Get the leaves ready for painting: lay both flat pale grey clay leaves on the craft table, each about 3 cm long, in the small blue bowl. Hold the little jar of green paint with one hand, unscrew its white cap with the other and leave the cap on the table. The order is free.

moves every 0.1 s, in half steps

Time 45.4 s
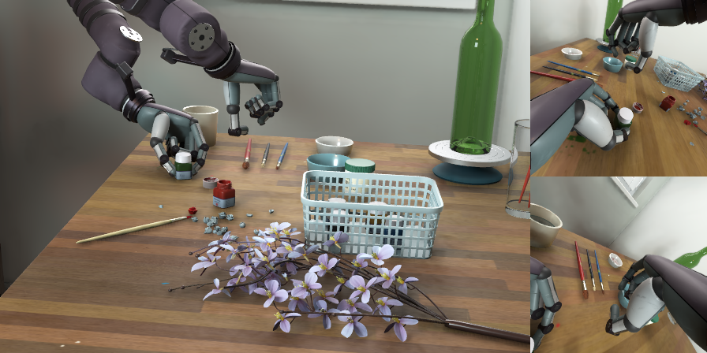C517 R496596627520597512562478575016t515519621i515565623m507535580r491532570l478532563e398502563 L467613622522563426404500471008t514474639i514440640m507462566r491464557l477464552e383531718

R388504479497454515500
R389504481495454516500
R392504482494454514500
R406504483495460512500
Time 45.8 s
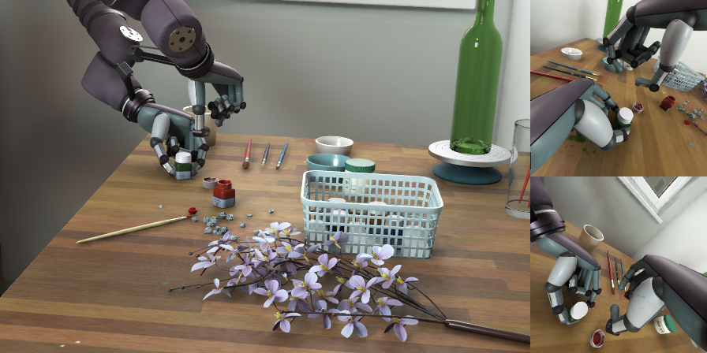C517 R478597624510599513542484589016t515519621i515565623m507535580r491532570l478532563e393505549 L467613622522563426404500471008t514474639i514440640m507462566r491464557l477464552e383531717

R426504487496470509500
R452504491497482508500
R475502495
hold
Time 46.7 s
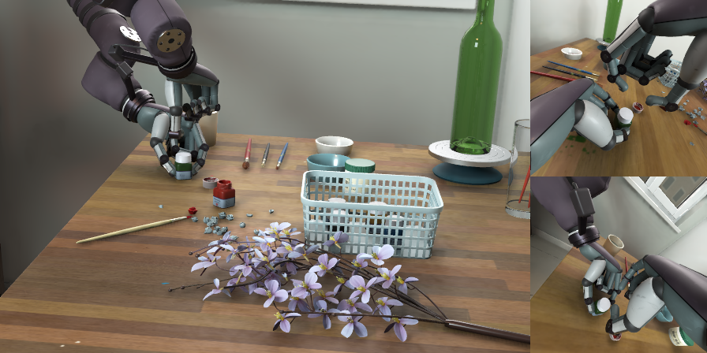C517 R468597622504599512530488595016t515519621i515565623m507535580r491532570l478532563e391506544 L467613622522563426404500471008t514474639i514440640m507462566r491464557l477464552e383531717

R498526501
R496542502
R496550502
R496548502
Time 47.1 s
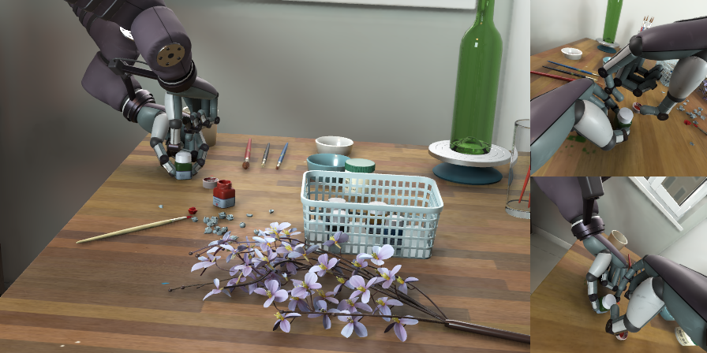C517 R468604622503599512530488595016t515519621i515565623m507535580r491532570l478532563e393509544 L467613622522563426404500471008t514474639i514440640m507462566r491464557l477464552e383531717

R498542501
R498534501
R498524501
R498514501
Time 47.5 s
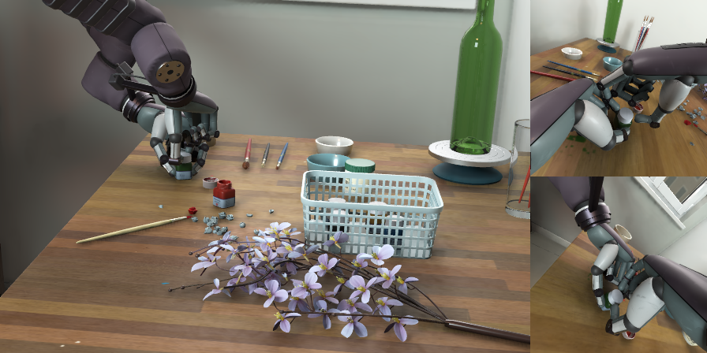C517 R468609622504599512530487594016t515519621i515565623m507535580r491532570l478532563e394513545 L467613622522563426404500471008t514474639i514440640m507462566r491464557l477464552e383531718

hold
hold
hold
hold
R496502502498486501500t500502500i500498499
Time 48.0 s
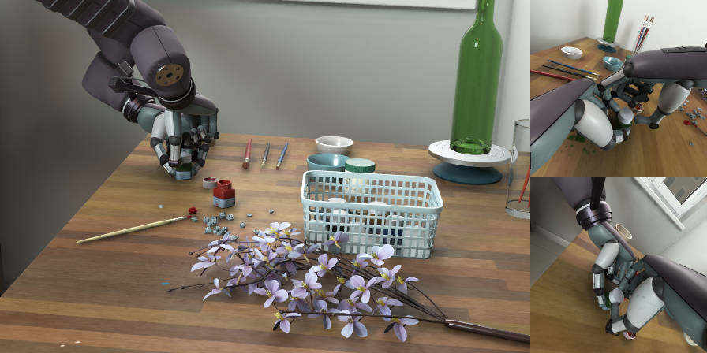C517 R468610622504599513530487594016t515519621i515565623m507535580r491532570l478532563e394513544 L467613622522563425404499471008t514474639i514440640m507462566r491464557l477464552e383531718

R496502502498474501500t501504499i501496498m500500497r500500498l500501498
R496502500498474501500t500501500i500499500m499500500r500500499l500500499
Rt500503500i500497500m500500498r500500498l500500499
R496500500t500499501i500501501m500500502r500500501l500499501
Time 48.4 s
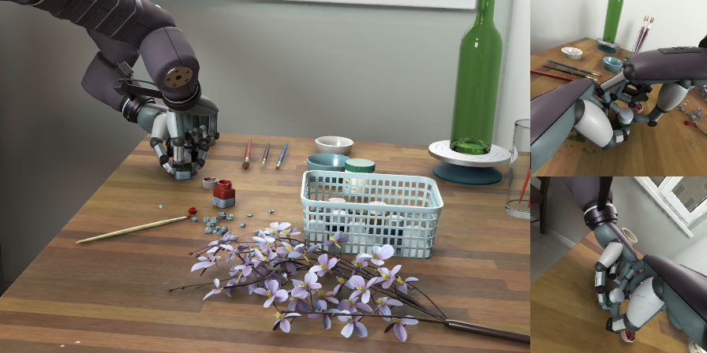C517 R468610622502599513519487597013t515521621i516563622m506535579r491532569l478532561e395518543 L467613622522563426404500471008t514474639i514440640m507462566r491464557l477464552e383531718

Rl500500501
hold
Rr500500501 L498498501500502500500
hold
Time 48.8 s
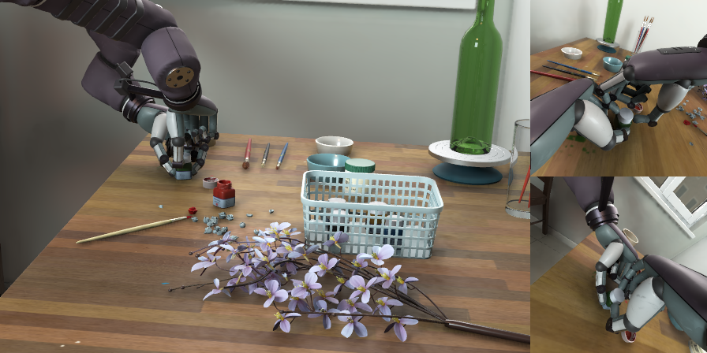C517 R468610622502599513518487597014t516521622i516564623m507535580r491532570l478532562e396519543 L467613622522563425404500471008t514474639i514440640m507462566r491464557l477464552e383531718

hold
hold
Rt501505500
hold
hold
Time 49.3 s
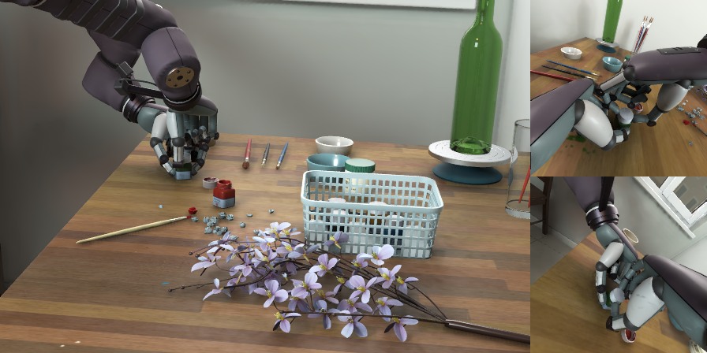C517 R468610622502599513518487597011t516524622i515564623m507535580r491532570l478532562e396519543 L467613622522563425404500472008t514474639i514440640m507462566r491464557l477464552e383531718

R497500504t500501499i501497499
Rt500507497i502489495m500500497r500501497l500500498 L499500498
Rt501515495i503483492m500500496r500500496l500500497
Rt501517494i503482491m500500496r500500496
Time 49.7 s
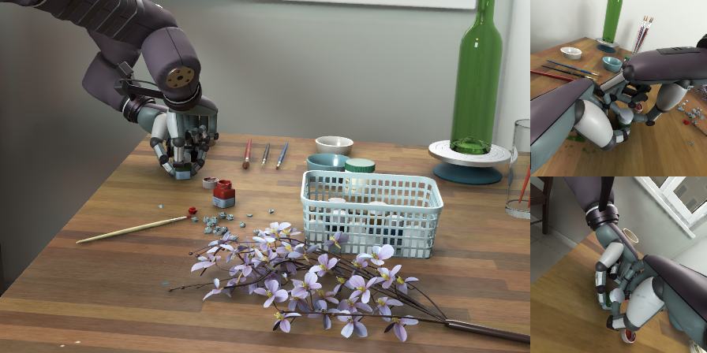C517 R468610622502599513518487597009t516524621i516561621m507535577r491533567l478532560e396519543 L467613622522563425404500472008t514475639i514440640m507462566r491464557l477464552e383531718

Rt502518494i503483492m500500496r500500496l500501497
Rm500500496r500501496l500501497
Rm500500496l500501497
Rm500500496r500501497l500501497
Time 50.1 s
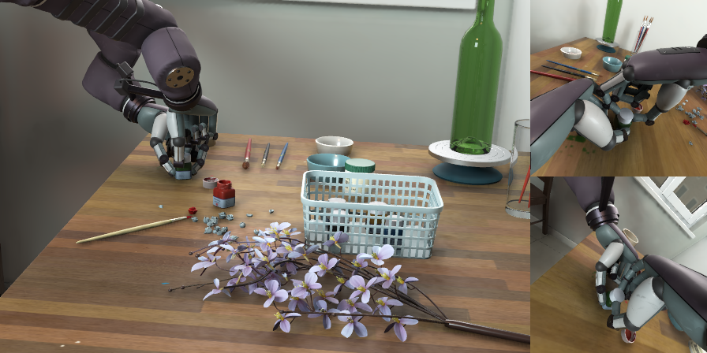C517 R468610622502599513518487598008t515525621i516561622m507535572r491533563l478533557e396519543 L467613622522563425404500472008t514475639i514440640m507462566r491464557l477464552e383531718

Rm500500496r500501497l500501497
hold
Rm500501497r500501497l500501497
R496500502500498500500
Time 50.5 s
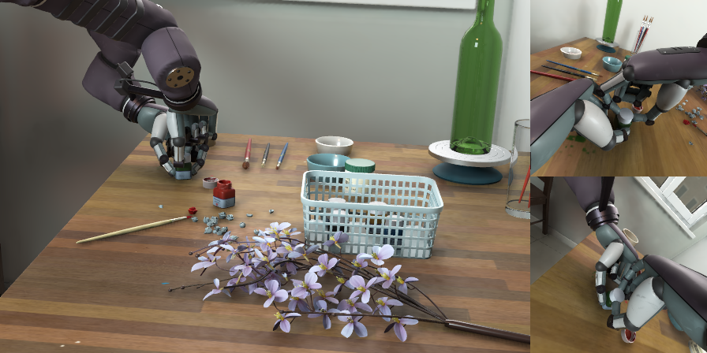C517 R468610622502599513518487598008t515525621i516561622m507536568r491535559l478534553e396519543 L467613622522563425404500472008t514475639i514440640m507462566r491464557l477464552e383531718

R496502502500486500500 L500500500502506499500
R496502502500474500500m500502498r500502499l499501499 L500500500502512499500
R496504502498462501500 L503500501500516500500
R496504502498458501500 L503500501500518500500
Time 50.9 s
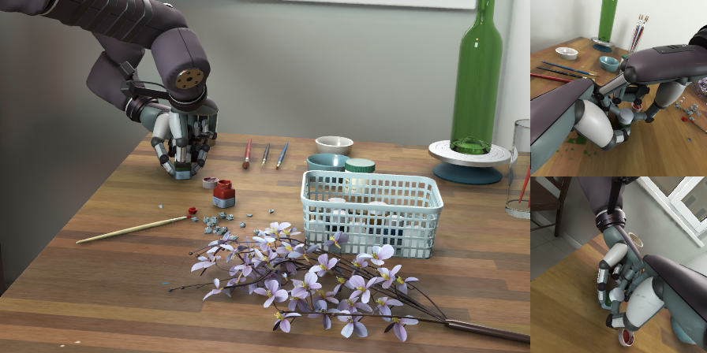C517 R468611622500599513505487599009t517525621i516561622m507538565r491537558l477535552e397523543 L467613622517563424403500477009t515475639i514441639m507462566r491464557l477464552e383530717

R496504502498456501500 L503500501500518500500
R496502502499454498500 L503498501500520500500
R496502502500454500500 L502498499500520500500
R496502502500456500500 L502496499500520500500i505526489
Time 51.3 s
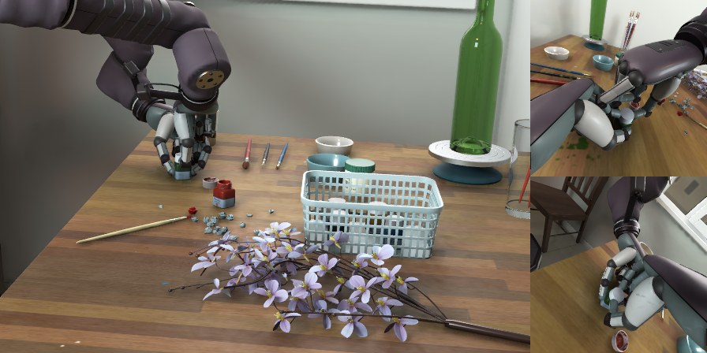C517 R468611622498599513482487597009t521526621i516561622m507538565r491537558l477535552e401530547 L467613622510563423401500487009t517476639i514441639m507463566r491464557l477464552e384528715

R495502503500466500500
hold
R493504504t493517494i504482491 L499494498
hold
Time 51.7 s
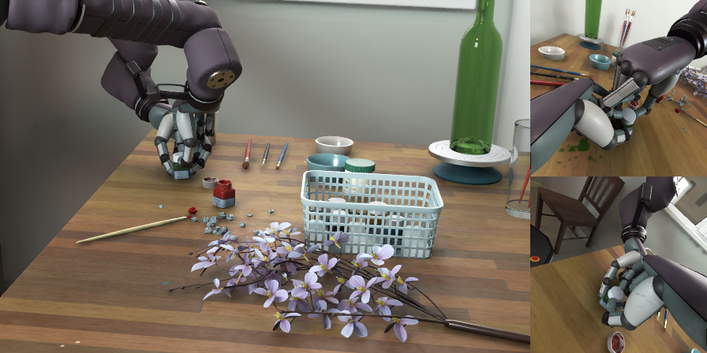C517 R468610622496599513471487595009t524526621i516561622m507538565r491537558l477535552e403532550 L467613622507563423400500491009t518477639i520442639m507463566r491464557l477464552e384527714

hold
R495506503498484501500e512524519 L502496499500510500500
R495506503498472501500t491516494i503482490 L504496498500514500500
R496506505498472501500 L504496498500514500500
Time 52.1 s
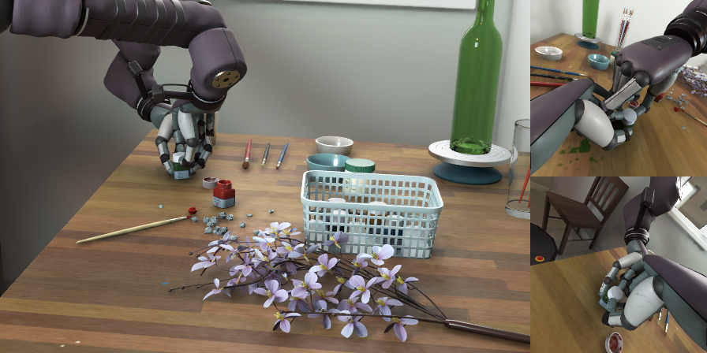C517 R468610622495599512465487593009t524526621i516561622m507538565r491537558l477535552e404534552 L467613623505563423400500494010t518477639i520442639m507463566r491464557l477464552e384526714

Lt499467488i498524490
hold
hold
R492504502499494498500 L499496498
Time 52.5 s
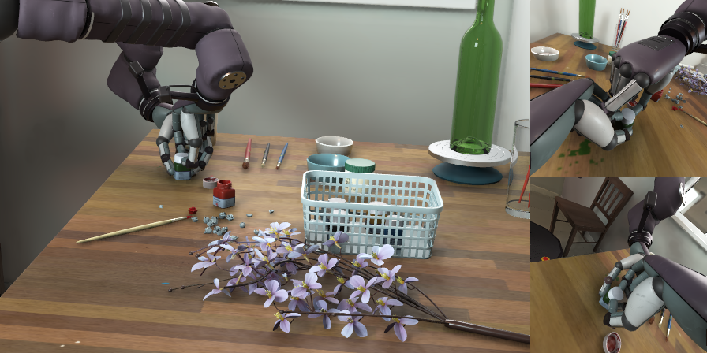C517 R469610622494599512461486591009t521526621i516561622m507538565r491537558l477535552e405536554 L468613622504563422400501496010t518477639i514442639m507463566r491464557l477464552e384527713

hold
hold
Rt492516494i504481490
R493502504497488499500 L499496498501506502500
R493502504496476497500 L502496499501512502500t497467488
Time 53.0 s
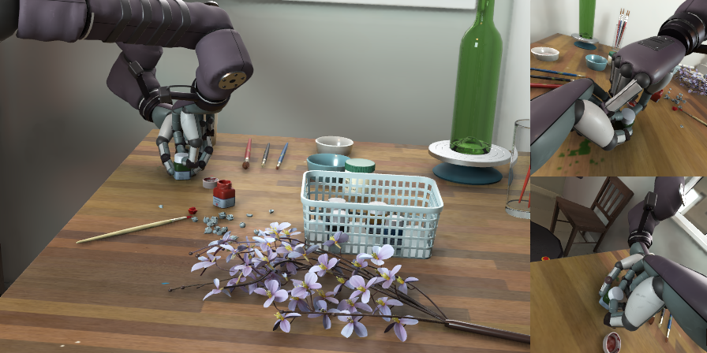C517 R468610622494599512460486591009t521526621i516561622m507538565r491537558l477535552e405536555 L467613622504563422400501496010t519477639i514442639m507463566r491464557l477464552e384527714

R493504504496470497500 L502496499501514502500
R493504504
hold
L500496500500508504500
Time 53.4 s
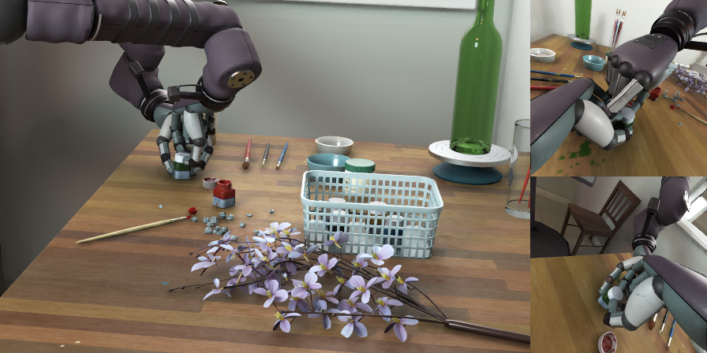C517 R469610622493599511452486587008t521526621i516561623m507538565r491537558l477535552e407538559 L467613622502563422400502499010t519477639i514442639m507463566r491464557l477464552e384527713

R490504503498490496500t490516494i504481488
Lt494467488
hold
Rt493512496i503485492
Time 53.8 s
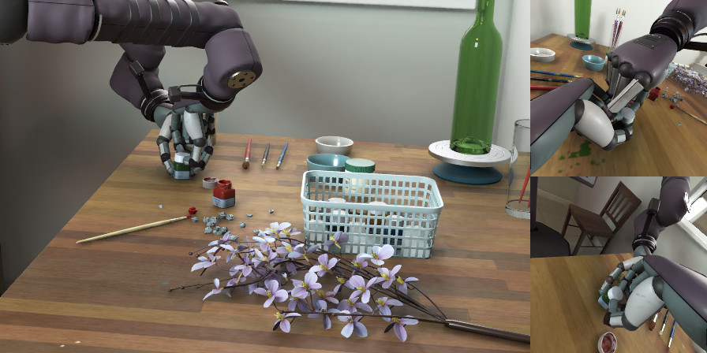C517 R469610622492599512451486586008t521526621i516561623m507538565r491537558l477535552e407538559 L467613622501563422400502500010t519477639i514442639m507463566r491464557l477464552e384527713

Rt497504499i501494498
Rt500499500i500501500
Rt498497500i499503500
R492504502t497496501i500504500
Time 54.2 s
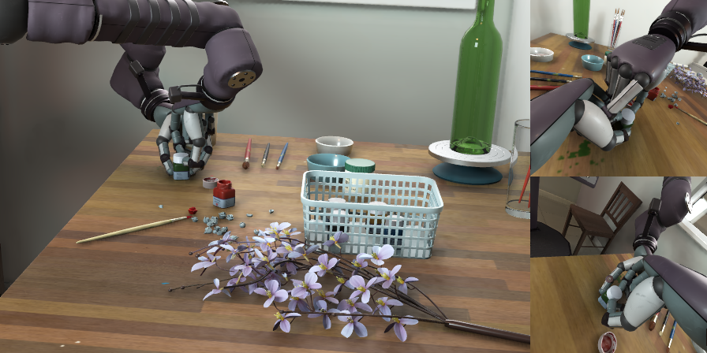C517 R469610622492599512450486586011t522524621i516561622m507538565r491537558l477535552e407538559 L467613622500562422400502501010t514476639i514442639m507462566r491464557l477464552e384527713

Lt497467488i505526489
Rt499498500i499504500 L504500503
Ri499505500
Rt499499500
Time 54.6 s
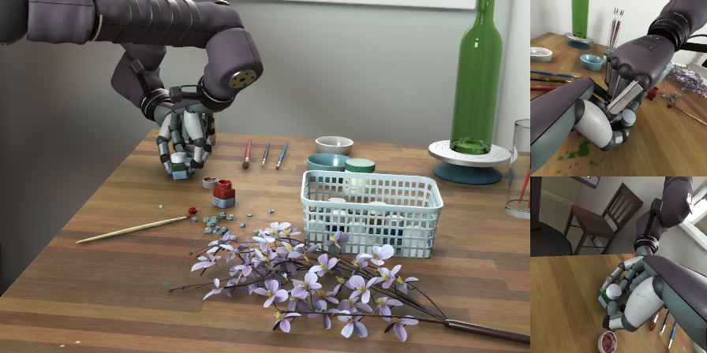C517 R469610622492599511450486585014t521521621i516562622m507538565r491537558l477535552e407538560 L467613622499562421400501502009t512476639i517442640m507462566r491464557l477464552e384527713

Ri499506501 Lt501468488i501525489
R489504506498498496500
R490500507498504496500i499506502
R488496508498514496500 L505502504504500503500t503468489
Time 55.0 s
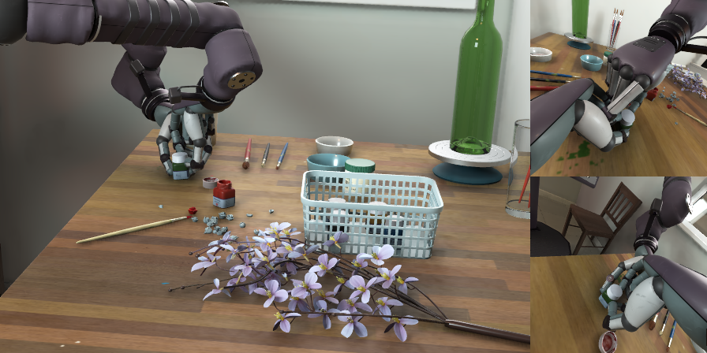C517 R469610622493599512451486586014t521522621i516563622m507538565r491537558l477535552e407538559 L467612622499562421400501502010t512477639i514442640m507462566r491464557l477464552e384527713

R488494506496538497500i499506502 L502502504505492504500
R487492505496562497500 L499502503505482504500
R488492504496582497500i499506501 L495502498504474503500
R490494503499592498500 L491502496504468503500
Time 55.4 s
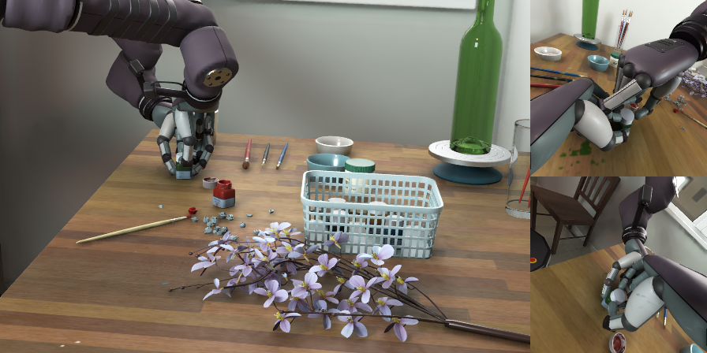C517 R468610622497599512482488598016t521521621i515567623m507538565r491537558l477535552e402532549 L468613623507562422400500492010t513476639i514441640m507462566r491464557l477464552e384527714

R496498502499594498500 L489500492503468501500t502467488i505526488e495522521
R497502499499590498500i499502501 L490500494503468501500e497530520
R497504499499566498500i499500500 L492500497503476501500e498526514
R498502501 Lt503470489i505528487
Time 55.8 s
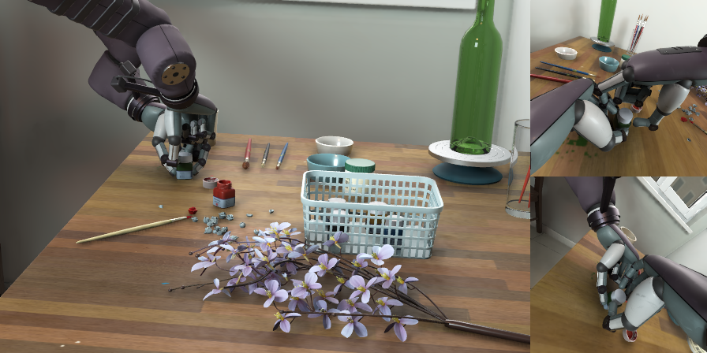C517 R467610622503599511526488596017t521521621i515568623m507538565r491537558l477535552e395516544 L468613622518563424403499476008t512474638i514440641m507462566r491464557l477464552e383530718

R500502500i499499500
hold
Ri499498500
Ri500498499 L495500498t506472491
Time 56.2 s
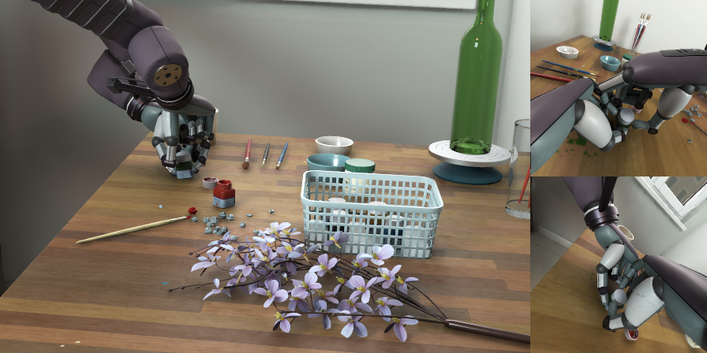C517 R467610622504599512529487595016t521521621i515567624m507538565r491537558l477535552e394514544 L468613622518563424403498476006t510472637i521440641m507462566r491464557l477464552e383530718

R504500498i500498499
Ri500498499 Lt507472491
R504500498498496501500t497496500i499502499m500498506r500498505l501498505 Lt508472490
R504498498498484501500t496495500m500497509r500496508
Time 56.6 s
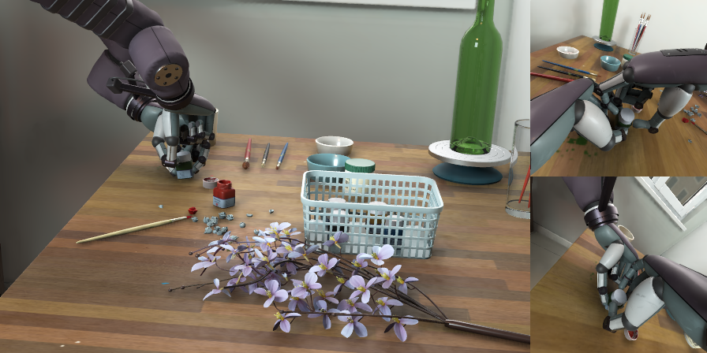C517 R467610622504599512528487595017t519520621i515567622m507537568r491535560l477534554e394514544 L468613622518563425403498475006t512472638i522440641m507462566r491464557l477464552e383530718

R504492498498478501500m500498510r500496508l500499507
R502484499499482503500t497498500i499502500m500500507r500499506l500499506 Lt508472490i497529486
R501476502499488503500m500500505r500499505l500498505
R499472503m500500504 L496500497t510472490
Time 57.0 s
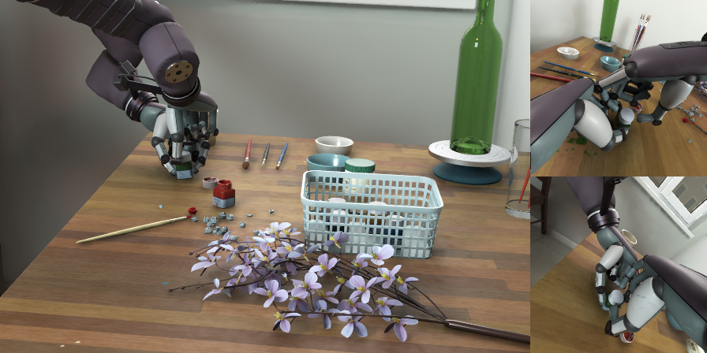C517 R468608622502599512519488597020t515517621i515568622m507535578r491532569l478532562e395517543 L467613622519563425403499475007t512473638i521439641m507462566r491464557l477464552e383531718

R498476501i499501501
R498482501l500500501
Ri500499500
hold
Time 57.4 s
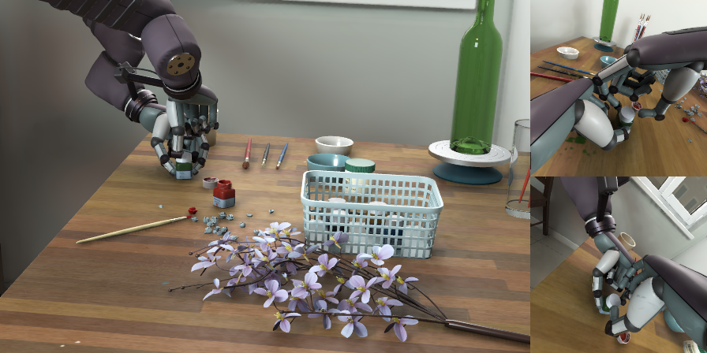C517 R468606622502599512518488598020t515517621i515569623m507535580r491532570l478532563e395516543 L467613622519563425403500475008t516473638i520439641m507462566r491464557l477464552e383531718

hold
R498498501i500499500
Rt500501500 Lt507471490
R499504498499506498500t500503500i501496499m500500499r500500499l500500499
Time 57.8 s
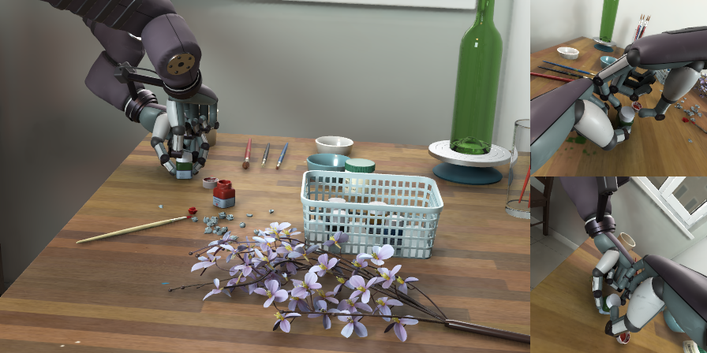C517 R468606622502599512518488598019t515517621i515567623m507535580r491532570l478532563e395516543 L467613622519563425403500475008t518474638i520439641m507462566r491464557l477464552e383531718

R501510497499510498500t500502500i500497500m499500500r500500501l501500500
R501516497500510500500t500503500i501495499m500500499r500501499l500500499 L498500501
R500520500t500500501i500500501m500500501r500500501l500500501
R498520501t500502500i500497499m500500499r500500499l500500499
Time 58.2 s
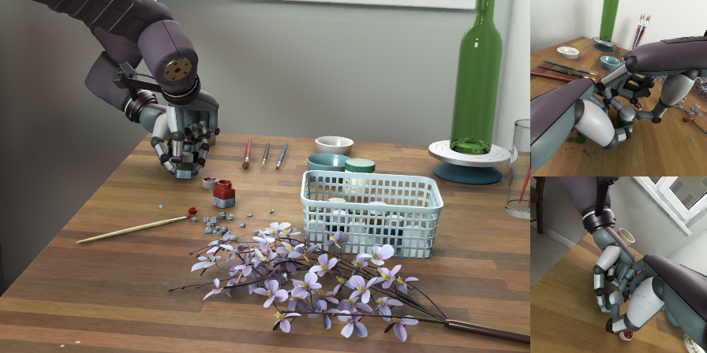C517 R468608622502599512523488597015t515519622i516564622m507535580r491532570l478532562e395516543 L467613622519563425403500475008t521474638i520439641m507462566r491464557l477464552e383532718

R498516501t500499500i499502501m500500501r500500501l500500501
R498510501
Rt500499500
Ri500501500
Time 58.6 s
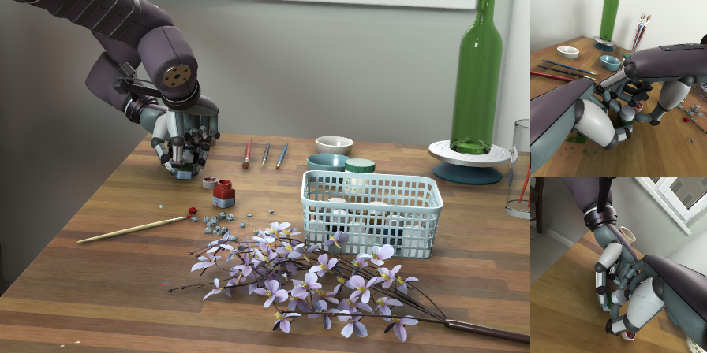C517 R468610621503599512523487597016t515519621i515565623m507535580r491532570l478532563e395517543 L467614622519563425403499475008t521474638i520439641m507462566r491464557l477464552e383532718

hold
Lt501471490i499530485
hold
Lt501485496i498517493
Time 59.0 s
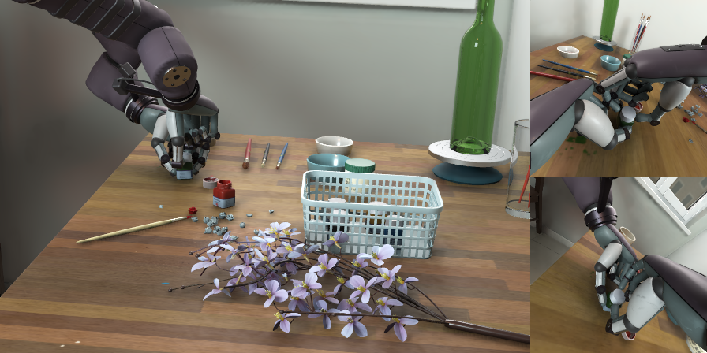C517 R468610621503599513523487596016t515519621i515565623m507535580r491532570l478532563e395517543 L467614622519563425403499475008t518474638i524440641m507462566r491464557l477464552e383532718

Lt502500500i498501500
Lt503502500i498498500
Lt502503500i500496500
Lt500507500i499493500m500501503r500502503l500501502
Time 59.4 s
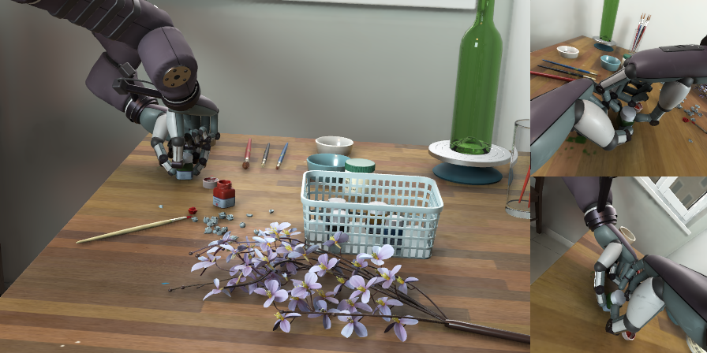C517 R468610621503599513523487596016t515519621i515565623m507535580r491532570l478532563e395517543 L467613622519563425403499475013t521477639i521436641m507462566r491464557l477464552e383532718

Ri500499500 Lt497508500i497493499m500502508r500503507l500503506
Lt496505501i495494499m500503509r500504508l501504507
Lt496502501i495497499m500501509r500502508l500503507
Li495498499m500500506r500501506
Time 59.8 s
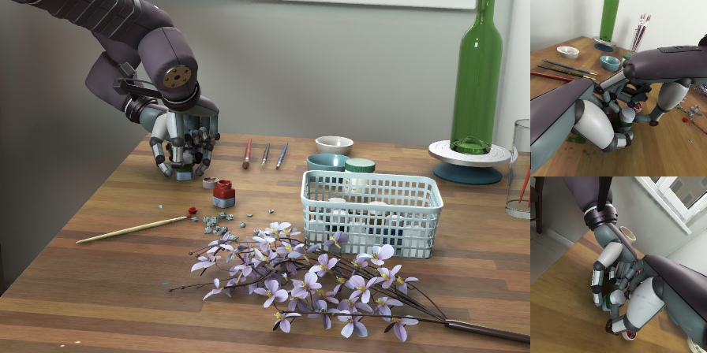C517 R468610622502599512523487596016t515519621i515565623m507535580r491532570l478532563e395517543 L467613622519563425403499475022t517484640i515429640m507465577r491468567l478468560e383532718

L500498500t498500500i496500499l500500503
R498498501499500498500 Lt499494500i500499500m500500502r500500502
Lt499495500
hold
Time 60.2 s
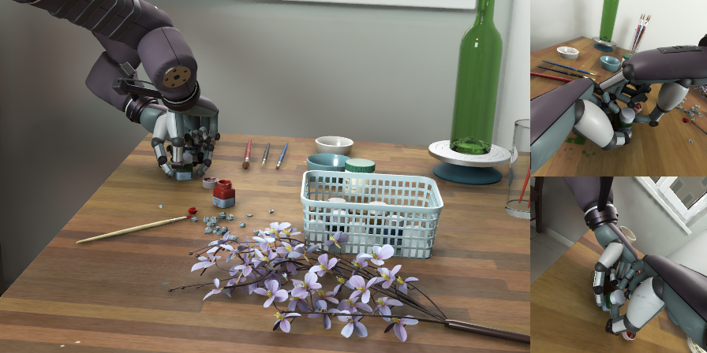C517 R468610622503599512523487597016t515519621i515564623m507535580r491532570l478532563e395517543 L468613622519563425403500475018t515479640i514428640m507465579r491468570l478468562e383532718

Lt500496500
Ri500501500
Lt500496500
Lt500496500
Lt500496500
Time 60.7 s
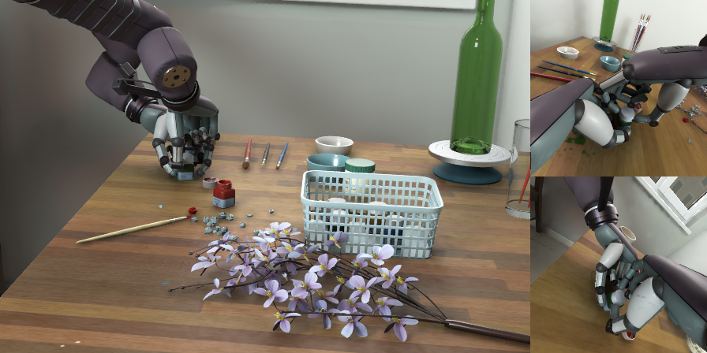C517 R468610621503599512523487597016t515519621i515565623m507535580r491532570l478532563e395517543 L468613622519563425403500475014t515475640i515428640m507465579r491468570l478468562e383532718

Lt500496500
Lt500496500
Lt500496500
Lt500496500
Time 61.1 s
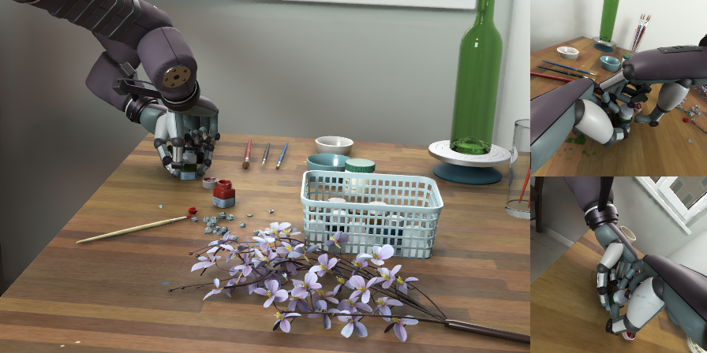C517 R468610621503599512523487597016t515519621i515565623m507535580r491532570l478532563e395517543 L468613622519563425403500475009t515470640i515428640m507465579r491468570l478468562e383532718

Lt500496500
Lt500496500
Lt500500499i501501500
Lt500491497i501512498m500500498r500500498l500500499
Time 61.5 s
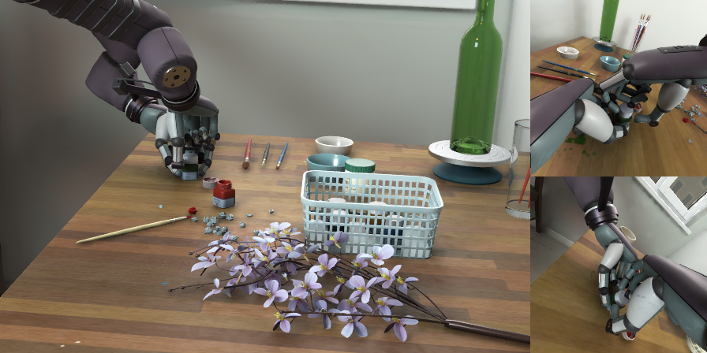C517 R468610621503599512523487597016t515519621i515565623m507535580r491532570l478532563e395517543 L468613622519563425403500475006t515467640i515427640m507465579r491468570l478468562e383532718

Lt501482493i502522494m500500496r500500496l500500497
Lt503474489i503529490
L498498501t502480493i502520494m500500496r500500496l500500497
Lt501488497i501512497m500500496r500499496l500499497
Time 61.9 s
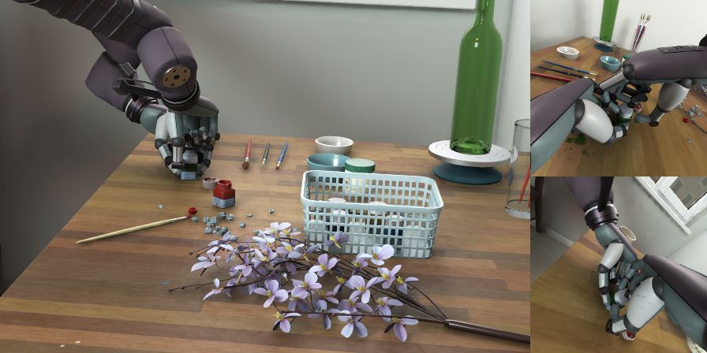C517 R468610621503599512523487597016t515519621i515565623m507535580r491532570l478532563e395517543 L468613622519563425403500475003t515466639i516430640m507465575r491468566l478468559e383532718

Ri499500501 Lt501489497m500500496l500499497
Lm500500496r500499497l500499497
Lt502488496m500500496r500499497l500499497
hold
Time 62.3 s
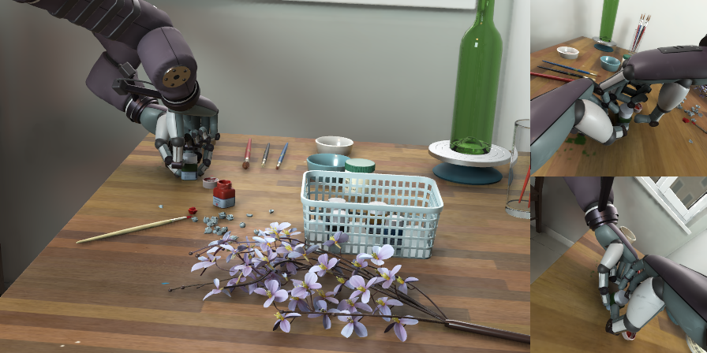C517 R468610622503599512523487597016t515519621i515565624m507535580r491532570l478532563e395517543 L468613622519563425403500475004t515467639i515430640m507465570r491466561l478467555e383532718

Ri500500499 Lm500499497r500499497l500499497
R503498501500492500500e506522499
R507496501500486500500i500499499e512534501
R510498502500480500500t500503500i500496499m500500498r500500498l500500498 Lm500498498r500498499l499498499
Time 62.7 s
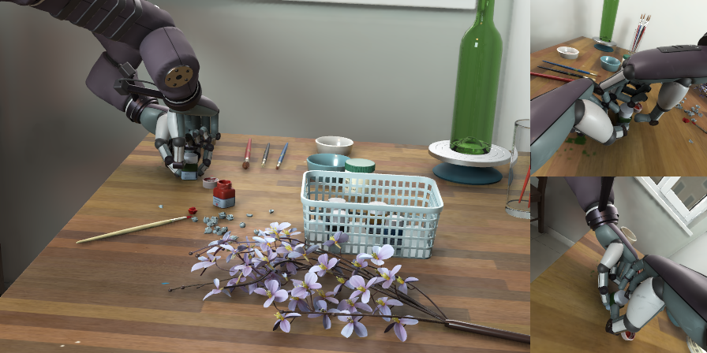C517 R469610622503599512520487597016t515519621i515565623m507535580r491532570l478532563e396519543 L468613622519563425403500475005t516467639i515430640m507464567r491465558l478466552e383532718

R512498501500480500500t501500500i500499500m500500499r500499500l500500499
Rt500502499i500498499r500500499
Rt500499500i500501500m500500501r500500501l500500501 Lt501487496i501515496
Rt500500501 Lt501484494i501518494
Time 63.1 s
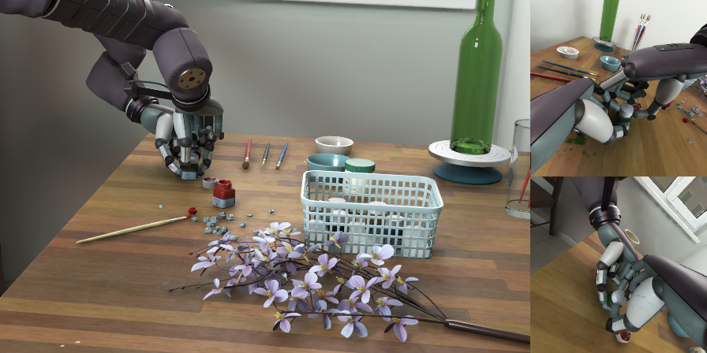C517 R470610622501599513511487598013t516521621i516563622m507535579r491532569l478532562e397524543 L468613622519563425403499475005t516466639i515430640m507462565r491464558l477464552e383532718

Rt500500501i500501501 Lt502481493i502521493
Lt502478492i503524492
Lt501485495i502517495r500500499
R500498500 Lt501483494i502520494
